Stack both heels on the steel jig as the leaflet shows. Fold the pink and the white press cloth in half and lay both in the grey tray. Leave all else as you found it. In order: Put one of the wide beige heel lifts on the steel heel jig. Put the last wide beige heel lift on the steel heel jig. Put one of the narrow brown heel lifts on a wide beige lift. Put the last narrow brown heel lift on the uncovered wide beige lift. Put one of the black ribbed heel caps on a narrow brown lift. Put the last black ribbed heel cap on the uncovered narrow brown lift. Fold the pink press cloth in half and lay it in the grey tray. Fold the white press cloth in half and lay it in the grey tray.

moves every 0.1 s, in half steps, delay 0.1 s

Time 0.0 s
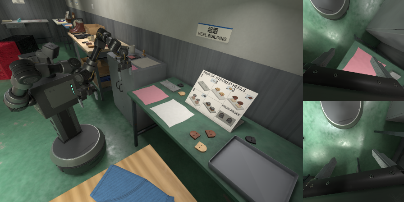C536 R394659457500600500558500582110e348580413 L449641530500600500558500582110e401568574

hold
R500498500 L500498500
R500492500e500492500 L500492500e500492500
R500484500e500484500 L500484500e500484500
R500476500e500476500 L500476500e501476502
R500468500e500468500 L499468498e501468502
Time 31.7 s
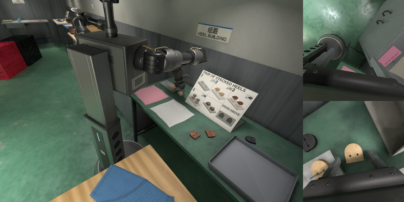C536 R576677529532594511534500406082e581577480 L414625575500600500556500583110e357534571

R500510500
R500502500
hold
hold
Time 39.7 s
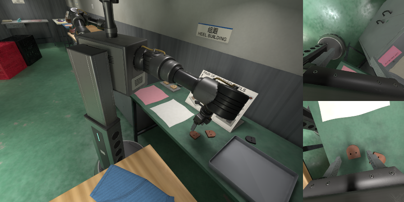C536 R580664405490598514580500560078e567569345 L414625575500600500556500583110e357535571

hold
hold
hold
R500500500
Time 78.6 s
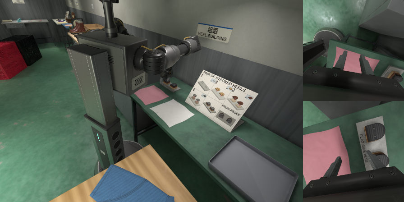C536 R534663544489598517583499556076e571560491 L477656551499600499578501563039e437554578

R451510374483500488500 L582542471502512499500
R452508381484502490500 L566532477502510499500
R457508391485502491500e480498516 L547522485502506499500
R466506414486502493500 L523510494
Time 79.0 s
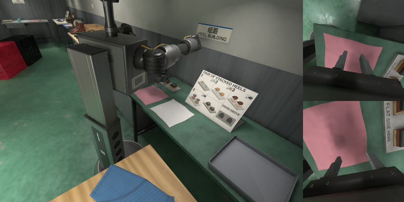C536 R524664519497600506583499556062e569559492 L493664545499600500583500556039e451561571

R475504438491500495500 L509504498499502498500
R486502467495500497500
R494502487
hold
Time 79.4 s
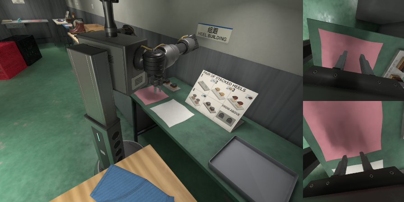C536 R519665508500600501583499555038e567560494 L495665544500600500583500555039e452561571

hold
hold
hold
hold
R494520499 L494520499
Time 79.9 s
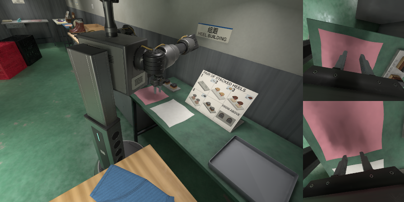C536 R519665508500600501583500555038e567560494 L495665544500600500583500555039e452561571

R492542499 L490540498500498500500
R492556499500498500500 L489556499
R492560499 L490560500e506540495
R493554498 L492554499e509538492
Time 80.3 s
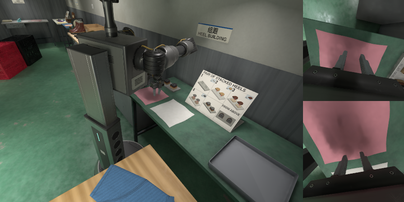C536 R518674508500600500583500556038e565570496 L493674544500600499583500556039e452569571

R496540498500500500500 L496540498
R500524500 L499524498
R500512500 L500512500
L501504502502498499497
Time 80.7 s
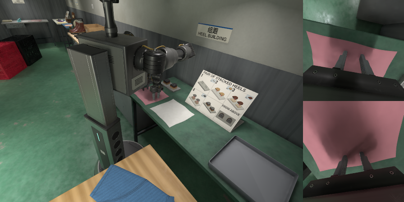C536 R517681508500600500583500556038e564574496 L492681544500600499583500556038e452573570

R500504500500498500490 L501504502501498502490
hold
R500504500500500500490 L503504500500500500490
hold
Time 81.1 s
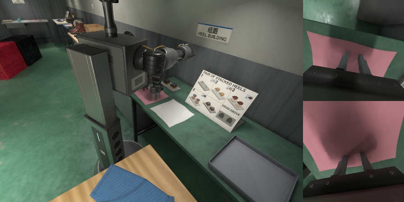C536 R517681508500600500582500557038e564574496 L492681544499600500582500557029e453573570

R501504502500500500490 L500504500500500500490
R501504502500500500490
R501504502500502500490 L500504500500500500495
R501504502500500500491 L500504500500500500495
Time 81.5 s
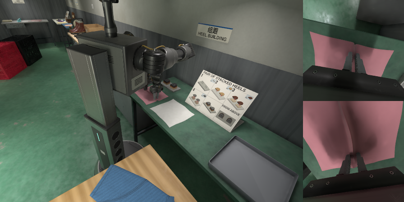C536 R517681507500600500582500557019e564574496 L492681544500600500582500557010e453574570

R501504502500500500495
hold
R500504500500500500495
R502504499
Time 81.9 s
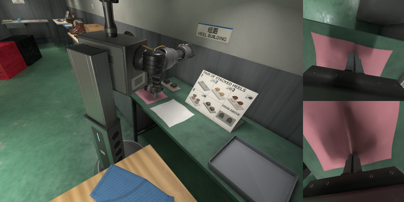C536 R517681508500600500582500557002e564574496 L492681544500600500582500557002e453574570

hold
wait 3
R500486500 L500486500
R501466502 L501466502
R504442505 L502440506
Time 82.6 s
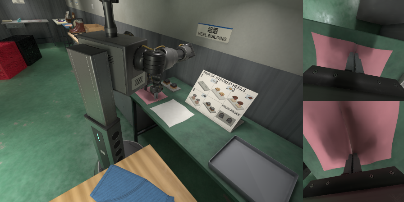C536 R517680508500600500582500557002e564572496 L492680544500600500582500557002e452571570

R505424506e503430500 L501424507
R504408512 L503408513
R505402516 L505402519e484420505
R508398519 L508398522e481416502
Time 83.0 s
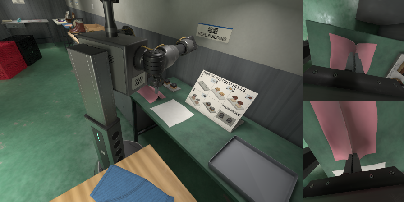C536 R518665509500600501582500557002e565560495 L493665545500600500582500557002e450561572

R512398524500502497500 L509398526500500500500e477420501
R516400536503502497500 L513400538502500496500e472424500
R519410549506500495500 L516410551506500492500
R526422567511500491500 L524422571510500487500
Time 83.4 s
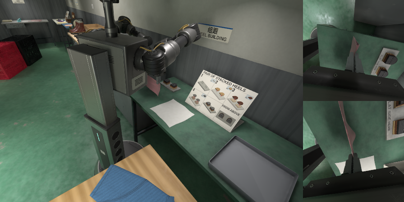C536 R521641516501600503583498556002e566538490 L496641553503600501582497557002e443541573

R531434578514500489500 L529434582513500484500
R531450578514500489500 L527450581513500484500
R529462570514500489500 L525462572511498486500
R522474552511500491500 L520474553508498488500
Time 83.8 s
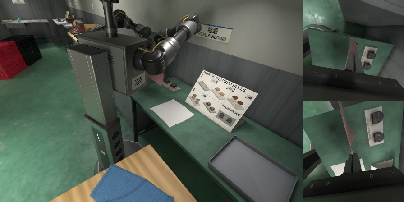C536 R527628532508599512582486555002e562530490 L502628568514599509581484556002e437535574

R515482534508500494500 L512482537506500492500
R508492516505500496500 L506492521505500496500
hold
R503502500
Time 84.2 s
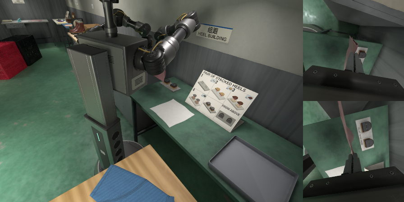C536 R529625538512598517582481555002e561529490 L504625575519597512580478556002e435534574

R502502499
hold
B500500496
B500500488
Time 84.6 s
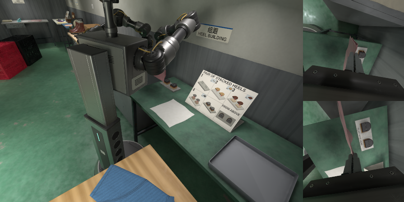C536 R530625538512598517582481554002e561529490 L504625575519597513580478555002e436534574

B500500477
B500500466
R506504495e497494500 L503502497 B500500455
Re497494500 L503502497 B500500446
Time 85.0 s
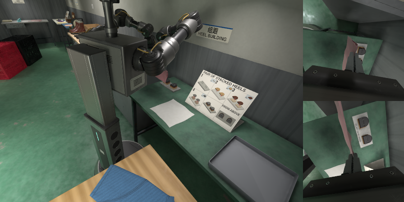C536 R535625533513598516585480549002e564529483 L512625571520597511583477550002e444534575

B500500439
B500500433
R502502496 B500500428
L502502499 B500500424
